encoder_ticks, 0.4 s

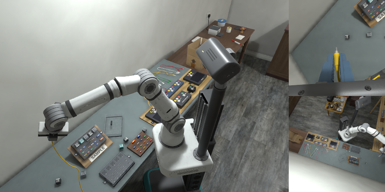R joints -20 20 75 -25 69 -68, 662 128 541, 40 -27 -87, -92 -12 -38, 9. Torso joints 599. Base. Camera 314 731 1279, -9 -73 -68, -99 16 -4
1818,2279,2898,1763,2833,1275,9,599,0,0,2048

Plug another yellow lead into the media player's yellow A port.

1881,2152,3051,1803,2813,1243,0,599,0,0,2048
